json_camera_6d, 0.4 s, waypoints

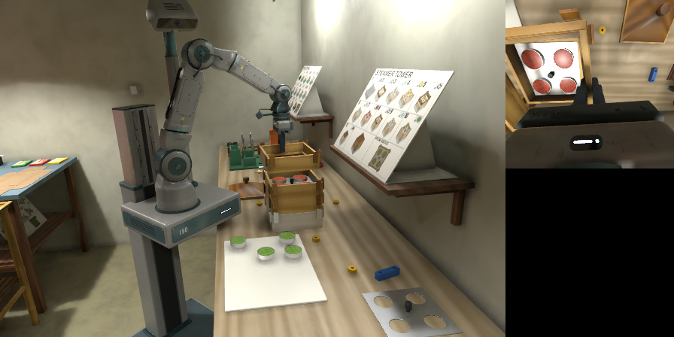R 119 -80 1429, 5 95 31, -15 -30 94, 9. Base. Camera 615, -6 -95 -29
{"arm": {"position": [0.119, -0.080, 1.429], "rotation": [-0.987, 0.094, -0.127, -0.150, -0.300, 0.942], "gripper": 0.009}, "base": [0.000, 0.000, 0.000]}

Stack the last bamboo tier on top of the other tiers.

{"arm": {"position": [0.137, -0.058, 1.413], "rotation": [-0.994, 0.086, -0.069, -0.092, -0.298, 0.950], "gripper": 0.001}, "base": [0.000, 0.000, 0.000]}
